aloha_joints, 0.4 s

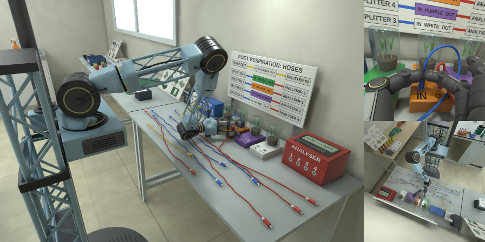R joints 13 73 25 115 1 -96 62, 825 61 73, 99 -11 -2, -11 -99 7, 0, tips 0 -14 159, 30 95 177, 0 8 161, -30 95 177. Torso joints 606. Base. Camera -23 -839 659, 46 78 -43, 86 -51 0
[0.230, 1.279, 0.436, 2.003, 0.026, -1.669, 1.090, 0.00, 0.000, -0.014, 0.159, 0.030, 0.095, 0.177, 0.000, 0.008, 0.161, -0.030, 0.095, 0.177, 0.606, 0.000, 0.000, 0.000]

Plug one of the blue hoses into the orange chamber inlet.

[0.228, 1.296, 0.430, 1.993, 0.023, -1.664, 1.092, 0.00, 0.000, 0.000, 0.151, 0.030, 0.095, 0.176, 0.000, -0.011, 0.148, -0.030, 0.095, 0.176, 0.605, 0.000, 0.000, 0.000]
